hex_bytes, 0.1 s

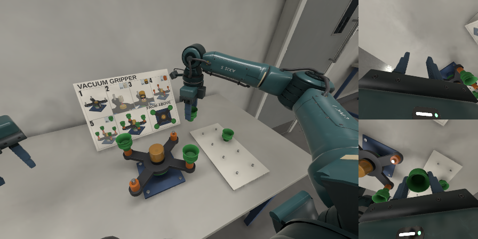R 46 311 454, 0 100 -1, 44 1 90, 48. L -383 291 189, 0 100 0, 58 0 81, 44. Base. Camera 494, 0 60 80, 100 0 0

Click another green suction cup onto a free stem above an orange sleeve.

8707357A9800800800A9780080080080080080098C800800800
